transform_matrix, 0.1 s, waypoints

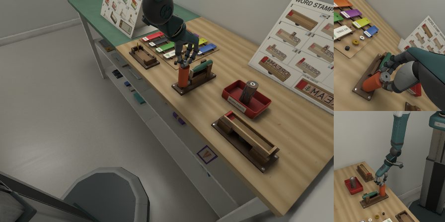R 539 -233 132, 0 1 -100, 88 -47 0, 18, tips 8 30 124, 30 60 125, 11 66 125. Base. Camera 44 -433 502, 55 31 -78, 48 -88 -1
matrix: 0.468 0.884 -0.002 0.539 0.884 -0.468 0.006 -0.233 0.004 -0.004 -1.000 0.132; gripper: 0.018; thumb: 0.008 0.030 0.124; index: 0.030 0.060 0.125; middle: 0.011 0.066 0.125
base: 0.000 0.000 0.000

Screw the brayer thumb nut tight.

matrix: 0.464 0.886 0.001 0.539 0.886 -0.464 0.007 -0.233 0.007 -0.002 -1.000 0.132; gripper: 0.002; thumb: 0.018 0.046 0.120; index: 0.025 0.052 0.123; middle: 0.009 0.055 0.122
